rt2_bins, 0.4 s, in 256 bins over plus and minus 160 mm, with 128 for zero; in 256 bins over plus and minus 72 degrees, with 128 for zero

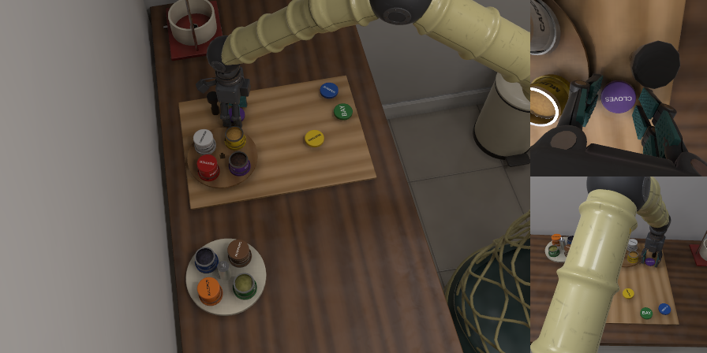R 717 -715 35, -1 0 -100, -57 -82 0, 58. Base. Camera 974 215 1341, -16 -47 -87, -91 41 -5

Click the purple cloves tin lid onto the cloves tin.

0 128 128 128 128 128 128 176 128 128 128
